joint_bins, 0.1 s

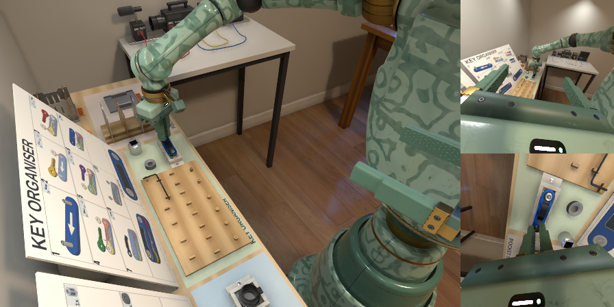R joints 73 68 -91 78 108 -79 92, 452 -505 47, 1 -1 -100, 86 51 0, 10. L joints 23 28 -20 143 -121 65 -42, 341 17 355, 21 -97 -7, -97 -20 -13, 110. Torso joints 366. Base. Camera 613 134 577, -37 -63 -69, -87 50 1

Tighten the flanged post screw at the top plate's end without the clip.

125 128 132 128 127 126 86 24 128 128 128 128 128 128 128 255 128 128 128 128
